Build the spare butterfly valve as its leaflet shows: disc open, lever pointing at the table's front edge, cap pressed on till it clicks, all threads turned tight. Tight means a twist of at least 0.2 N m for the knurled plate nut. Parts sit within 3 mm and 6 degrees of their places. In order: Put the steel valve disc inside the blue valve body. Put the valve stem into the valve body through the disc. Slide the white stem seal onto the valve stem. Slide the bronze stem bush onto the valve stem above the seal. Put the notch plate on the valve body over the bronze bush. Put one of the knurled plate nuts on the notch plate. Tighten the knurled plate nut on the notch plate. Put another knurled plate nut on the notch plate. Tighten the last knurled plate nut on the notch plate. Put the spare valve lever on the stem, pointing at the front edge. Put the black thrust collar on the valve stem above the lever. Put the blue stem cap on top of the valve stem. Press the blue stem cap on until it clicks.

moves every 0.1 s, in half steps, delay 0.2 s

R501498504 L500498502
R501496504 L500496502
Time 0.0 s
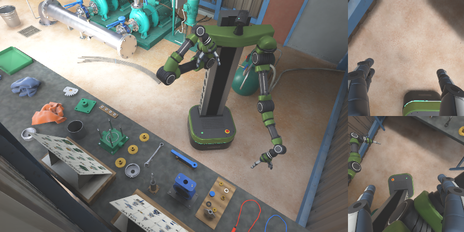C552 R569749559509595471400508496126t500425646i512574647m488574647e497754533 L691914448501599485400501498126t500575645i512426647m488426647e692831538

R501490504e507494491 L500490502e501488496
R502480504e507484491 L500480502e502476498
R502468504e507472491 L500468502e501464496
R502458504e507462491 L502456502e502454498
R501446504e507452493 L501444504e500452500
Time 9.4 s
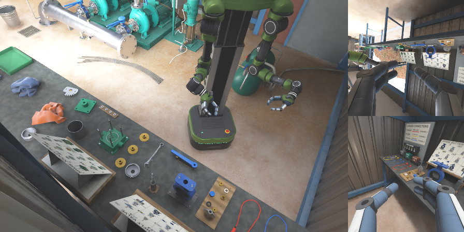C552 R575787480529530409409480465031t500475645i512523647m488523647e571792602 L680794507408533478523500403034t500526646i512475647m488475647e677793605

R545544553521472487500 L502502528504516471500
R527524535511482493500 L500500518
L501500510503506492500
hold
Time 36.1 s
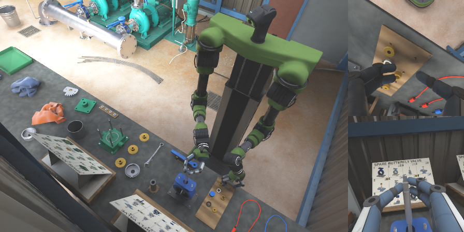C552 R528768372437500422422499563005t500489644i512510646m488512646e555793509 L598839379481595476597515480036t500527630i512474630m488474631e654792456

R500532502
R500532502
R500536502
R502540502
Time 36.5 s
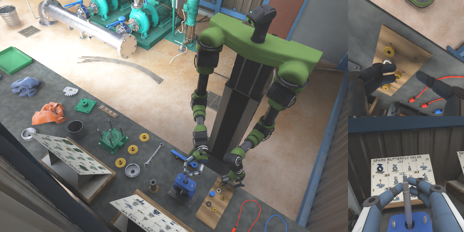C552 R528775372437500422422499563005t500489644i512510646m488512646e555793511 L598839379481595476597515480036t500527630i512474630m488474631e653792456

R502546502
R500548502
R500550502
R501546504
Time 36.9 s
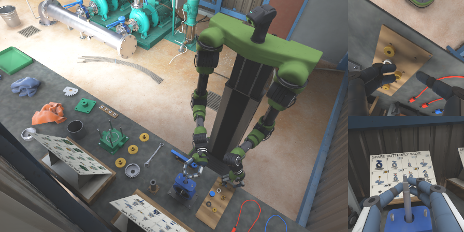C552 R528781372437500422422499563005t500489644i512510646m488512646e555793512 L598839379481595476597515480036t500527630i512474630m488474631e653792456

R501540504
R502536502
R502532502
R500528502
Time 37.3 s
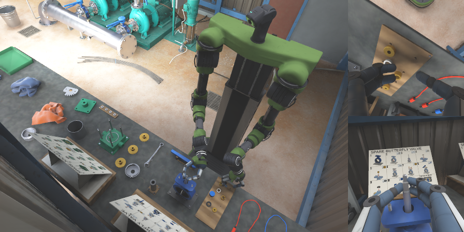C552 R528789372437500422422499563005t500489644i512510646m488512646e555793512 L598839379481595476597515480036t500527630i512474630m488474631e653792456

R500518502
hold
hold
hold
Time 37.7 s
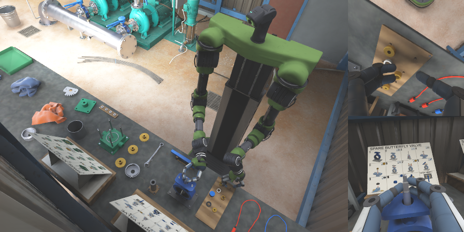C552 R528794372437500422422498563005t500489644i512510646m488512646e555793512 L598839379481595476597515480036t500527630i512474630m488474631e653792456

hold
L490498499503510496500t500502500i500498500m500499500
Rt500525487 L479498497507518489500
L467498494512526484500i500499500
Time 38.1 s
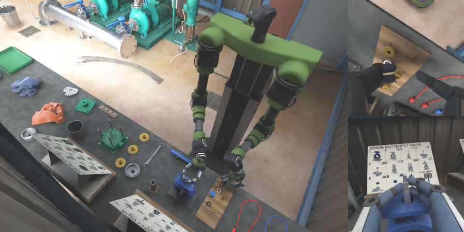C552 R528795372437500422422498563005t500489644i512510646m488512646e555793512 L598839379481595476597515480036t500527630i512474630m488474631e653792456

L463498493514530482500
L461498491514532482500
L461498493516534482500
L459498493516534482500
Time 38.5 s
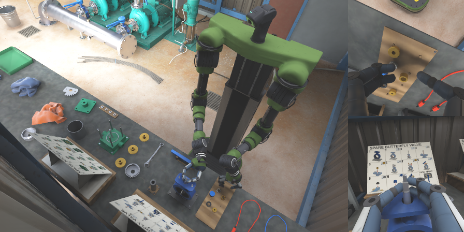C552 R528795372437500422422498563005t500488644i512510646m488512646e555793512 L593839378486598485594509467039t500529630i512473630m488473631e649792451

L459498493516534480500
L461498493514530482500
L467498494512526484500
L479498497507518491500
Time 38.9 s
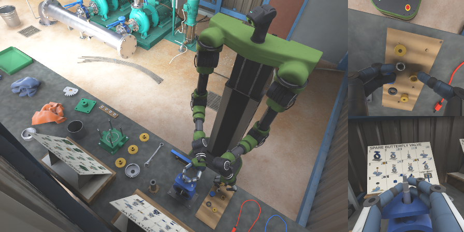C552 R528795372437500422422498563005t500488644i512510646m488512646e555793512 L587839377495600496587502451039t500529630i512473630m488473631e641793444

L490498499503510496500
hold
hold
hold
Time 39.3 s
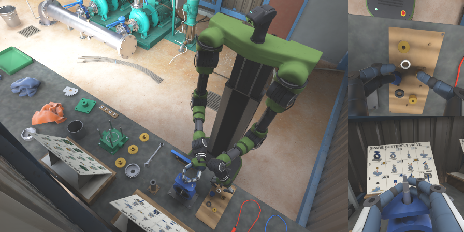C552 R528795372437500422422499563005t500488644i512510646m488512646e555793512 L584839376500600500582500442039t500529630i512473630m488473631e636792440

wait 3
L500514502500498500500
Rt500525487m500474486 L500530500
L498546500500496500500
L498554500500494500500
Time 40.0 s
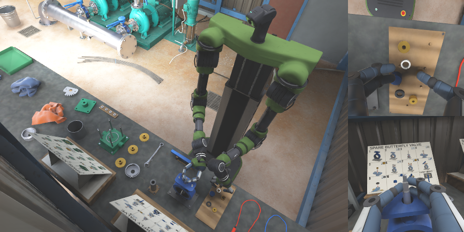C552 R528795372437500422422499563005t500488644i512510646m488512646e555793512 L583839376500600500582500442039t500529630i512473630m488473631e636792440

L498550500
L500540502
L500524502
hold
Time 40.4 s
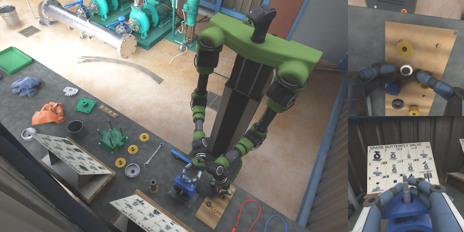C552 R528795372437500422422498563005t500488644i512510646m488512646e555793512 L583848376500600500583500445039t500529630i512473630m488473631e636792440

hold
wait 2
Rt500513494i500488494m500486494 L502504502t500495500i500505500m500505499
Rt500501500i500499500m500499500
Rt500499500i500501500m500501500 Li500505500m500505500
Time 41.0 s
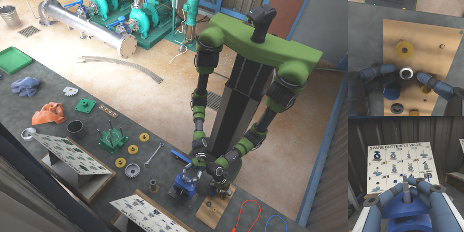C552 R528795372437500422422498563005t500488644i512510646m488512646e555793512 L583850376500600500583500445039t500529629i512473630m488473631e635792440

R502496504t500498500i500502500m500502500 Lt500495500i500505500m500500501
R512496515t500497499i500503499m500503499 Li500505500m500499500
R522498529t500492500i500509500m500508500 Lt500496500i500505500
R535500552502498502500t500487501i500513501m500512500 Lt500496501i500505500
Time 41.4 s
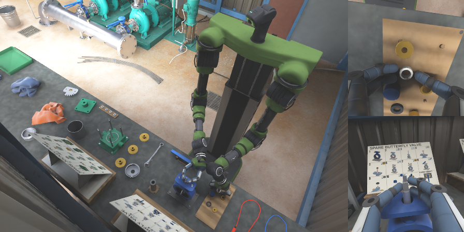C552 R528795372437500422422499563010t500486645i512512646m488514647e555793512 L583850376500600500583500445031t500525629i512478630m488476631e635792440

R539500570505498505500t500490501i500511501m500509500 Lt500496501i500505500m500501500
R524500576511494511500 Lt500496501i500505500
R505498570516490516500 Lt500500499i500500499
R486498560519484520500 Lt500498499i500502499m500503499
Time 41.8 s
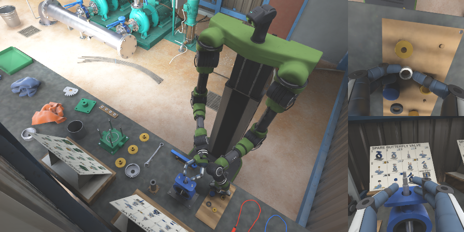C552 R533795379438500422422497562032t500475645i512523647m488524647e555792519 L583850376500600500583500445024t500520629i512484631m488475631e636792440

R473498556523480523500 Lt500496498i500503498m500504499
R470496552521480523500
R474494546519482522500 Li500504498
R480496535514486516500 Li500505498m500503499
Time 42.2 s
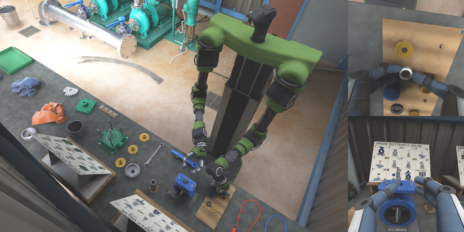C552 R532795388442503419419485557035t500473645i512526647m488526646e557791530 L583850376500600500583500445022t500519628i512484631m488476630e635792440

L502500502
L502498502
hold
R500498502 L502496502
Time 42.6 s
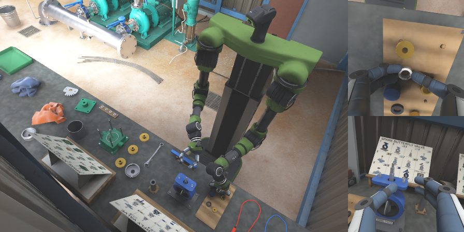C552 R528794395450505413416470546035t500473645i512526647m488526646e560790535 L583850376500600500583500445021t500518628i512484631m488477630e635792440

hold
L502494502t500499500i500504498m500502500
hold
L502494502
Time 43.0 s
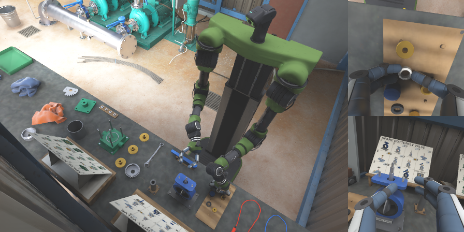C552 R528794395451506413416470546035t500473645i512526647m488526646e561790535 L583850376500600500583500445021t500518628i512484631m488477630e635792440

hold
L502494500
L500494500
L500494500
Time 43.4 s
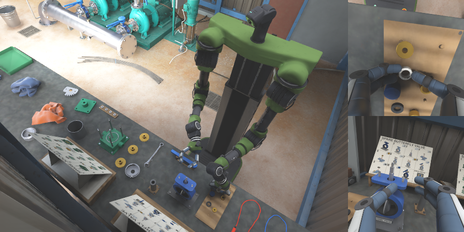C552 R528794395450506413416470546035t500473645i512526647m488526646e561790535 L583849376500600500583500445021t500519629i512484631m488477631e636792440

L500492500
hold
Li500503499
hold
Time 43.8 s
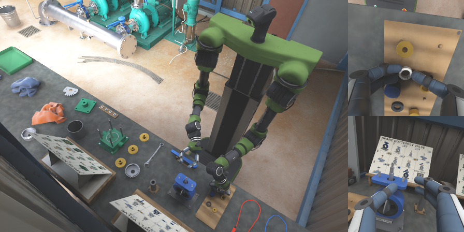C552 R528794395450506413416470546035t500473645i512526647m488526646e561790535 L583849376500600500583500445021t500519629i512484631m488478630e635792440

L502498502t500499500
hold
hold
hold
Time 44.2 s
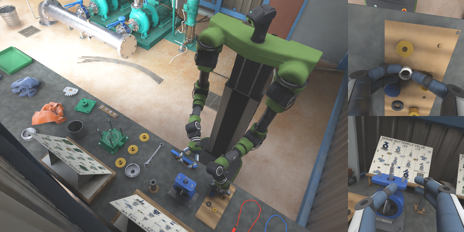C552 R528794395450506413416470546035t500473645i512526647m488526646e561790535 L583848376500600500583500445021t500519629i512484631m488479630e635792440

R502500502 L500496502
Re500492500 L500490502e500492500
Re500484500 L500484502e500484500
R500500502e500474500 L500476502e500474500
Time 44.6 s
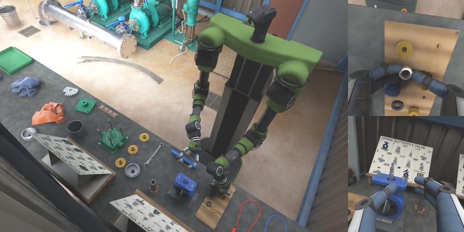C552 R528794395450506413416470546035t500473645i512526647m488526646e561790535 L583848376500600500583500445021t500519629i512484631m488479630e636792440

Re500468500 L502470502e500468500
R500502502e500462500 L502462502e500462500
Re500458498 L502456500e500456500
Re499452496 L500452500e500452500
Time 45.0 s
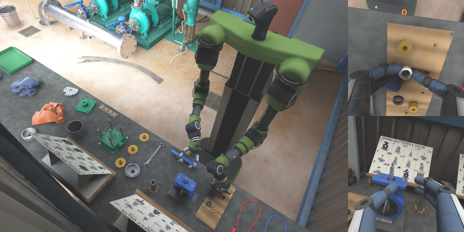C552 R528794395450505413416470546035t500473645i512526647m488526646e561786535 L583844376500600500583500445021t500519629i512484631m488479630e636789440

Re499448496 L500448500e500448500
Re499446494 L500446502e500446500
Re499446494 L500442502e500444500
Re499446492 L500442502e500444500
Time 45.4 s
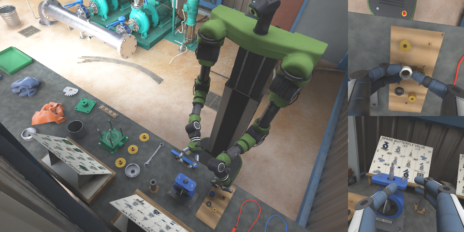C552 R528795395451505413416470546035t500473645i512526647m488526646e561779535 L583836376500600500583500445021t500519629i512484631m488479630e635781440

Re499446490 L502442502e500444500
Re498446488 L502444502e500444500
Re498448488 L502448502e500446500
R500498502e496452488 L502452502e500450500
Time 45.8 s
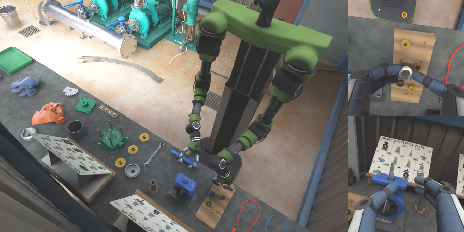C552 R528795395451505413416470546035t500473645i512526647m488526646e560770534 L583827376500600500583500445021t500519629i512484631m488479630e635772440

Re498458488 L500456502e500456500
Re499464490 L500462502e500462500
R502498502e499472492 L500468502e500470500
Re499478494 L500474500e500476500
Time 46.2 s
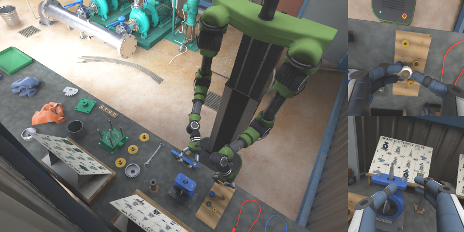C552 R528795395451505413416470546035t500473645i512526647m488526646e560762532 L583819376500600500583500445021t500519629i512484631m488479630e636764440

L502482500e500484500
hold
hold
hold
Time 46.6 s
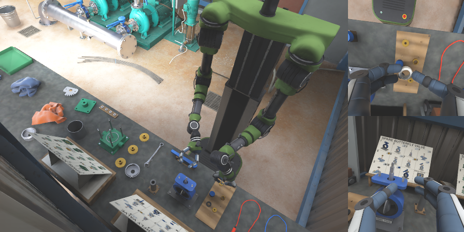C552 R528795395451505413416470546035t500473645i512526647m488526646e560758531 L583816376500600500583500445021t500519629i512484631m488479630e635760440

R491492509509492509500t500498500i500502500m500502500 L496486499498512500500
R482488516518486518500t500490500i500510500m500510500 L489476495498526500500
R471486524525480525500t500482500i500518500m500518500 L485466494500538500500
R467488528530478530500t500476500i500524500m500524500 L483462492500544500500
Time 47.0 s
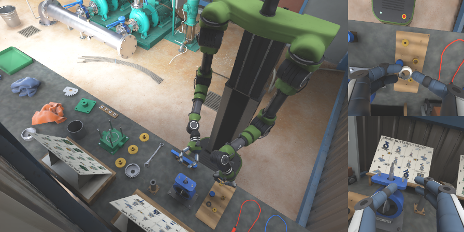C552 R527794396452506412416467543038t500472646i512527647m488527646e560758531 L583815376500600500582500442021t500519629i512484631m488479630e636759440

R466488531532476532500t500474500i500527500m500527500 L481458490500546500500
R463488529534476532500t500473500i500527500m500526500 L481458490498548500500
R463486529534476532500t500480500i500519500m500519500 L481458490498548500500
R463486529532476530500t500488500i500514499m500513500 L483458490500548500500
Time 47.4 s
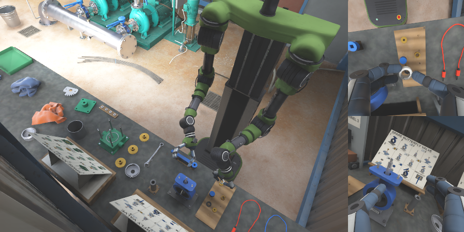C552 R522792400462514408419448526094t500444646i512555648m488555647e564757532 L580809374500600500565500424021t500519629i512484631m488479630e636759440

R465486529532476530500t500493499m500508499 L483458490500548500500
R465486529532476530500i500504499 L481458490500548500500
R465484529532476532500 L481458490500550500500
R465484529532474532500m500501500 L480458488500550500500
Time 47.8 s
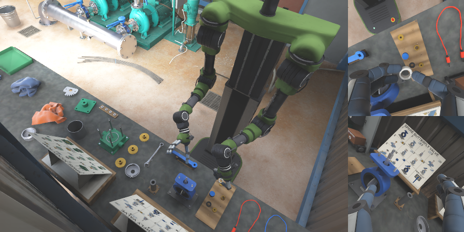C552 R517791403471523407426433506126t500427646i512573647m488572647e566758529 L577803372500600500546500411021t500519629i512484631m488479630e636759441

R465484529532474532500 L480458488498548502500
R465484527532476532500 L480458488498548502500
R467484526532476532500 L479460491500548502500
R467484526532476530500 L477460491500548500500
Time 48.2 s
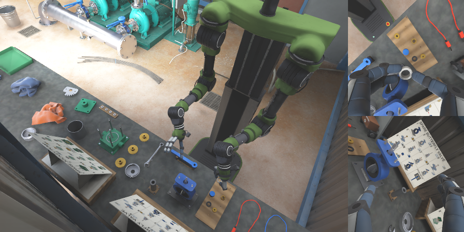C552 R511789409480537409442421480126t500425645i512574646m488574646e564759525 L573795370500600500516500401021t500519629i512484631m488479630e636759440

R467484526532476530500 L471460494500548500500
R467484526532476530500 L465460492500546500500
R467484526532476532500 L453458494500546500500
R469484526532474532500 L441460496500544500500
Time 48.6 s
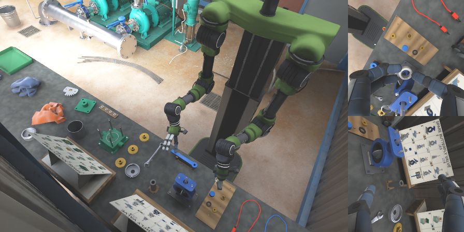C552 R506787413485550415460418459126t500425645i512574646m488574647e561759520 L569789369500600500489500401021t500519629i512484631m488479630e635759439

R469484526534474532500 L421464500500542502500
R469484526532476532500 L402470505500536502500
R467484526532476532500 L382478511500526502500
R467486526532476532500 L371486517
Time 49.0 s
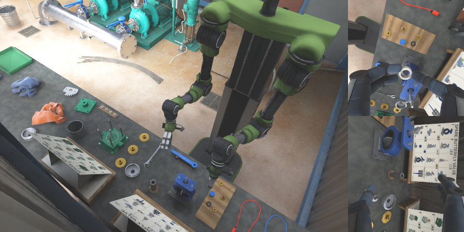C552 R500784417487562423482422440126t500425645i512574646m488574647e557760515 L558783368500600500465500406021t500519629i512484631m488479630e629758435

R469486526532476530500 L369494519
R469486526532476530500 L379500518500502500500t500498499
R471484526532474532500 L409514514
R471484526532474532500 L445524509t500497499
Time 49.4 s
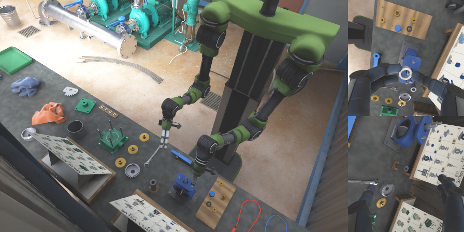C552 R495783421485573433504433426126t500425645i512574646m488574647e554760510 L538781370500600500457500410021t500519629i512484631m488479630e617754429

R471484524532474532500 L475522507
R471484524532476532500 Lt500498499
R473486524532476532500 L500504502
R471486526532476532500
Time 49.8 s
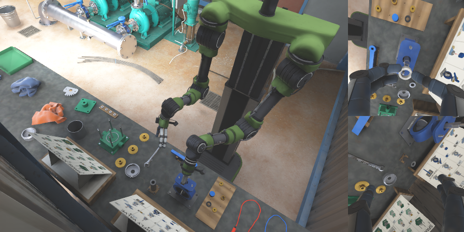C552 R490781425481580443524447418126t500425645i512574646m488574647e552760507 L528784371501600500457501410020t500518629i512484631m488479630e609751427

R471486526532476532500
R471486526532476532500
R473486524530476530500
R477488521526478527500
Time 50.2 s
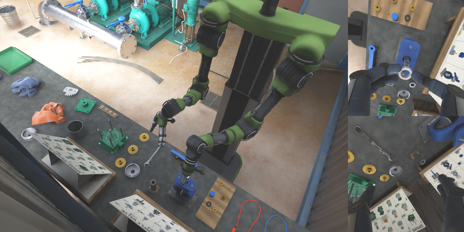C552 R484779430472586456545472416126t500425645i512574646m488574647e551759506 L528785371500600500457500410020t500518629i512484631m488479630e609751427

R484492514518486518500
hold
hold
R500498502
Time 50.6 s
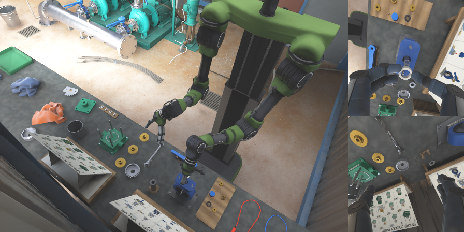C552 R480777433465587465557490419126t500425645i512574646m488574647e551760506 L528785371500600500457500410020t500518629i512484631m488479630e609751427

hold
hold
L502508498494500497500
L499518496491500495500
L500530498491500495500
